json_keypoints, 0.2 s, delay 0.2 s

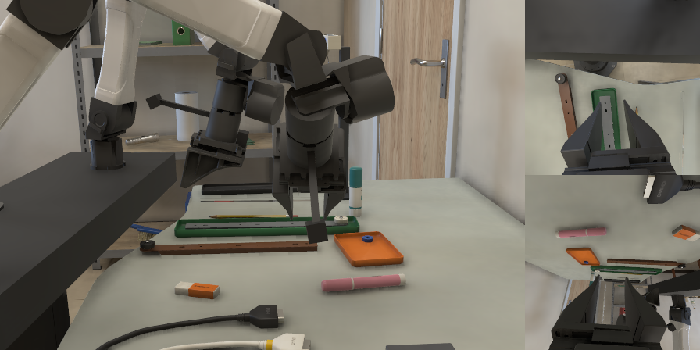R 483 -63 125, -5 71 -70, -100 -6 1, 42. L 242 215 96, -26 -4 -97, -12 99 0, 37. Camera 528 -862 382, -13 96 -25, 99 13 -2
{"right": {"points": [489.5, -148.4, 209.1, 514.2, -61.2, 124.7, 452.5, -64.7, 125.6]}, "left": {"points": [273.6, 219.7, 211.9, 238.9, 243.5, 96.0, 246.0, 187.2, 96.2]}}

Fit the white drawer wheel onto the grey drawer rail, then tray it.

{"right": {"points": [489.2, -148.3, 209.2, 514.0, -61.2, 124.7, 452.7, -64.6, 125.6]}, "left": {"points": [259.6, 225.0, 228.2, 224.7, 249.2, 112.4, 231.7, 192.9, 112.5]}}
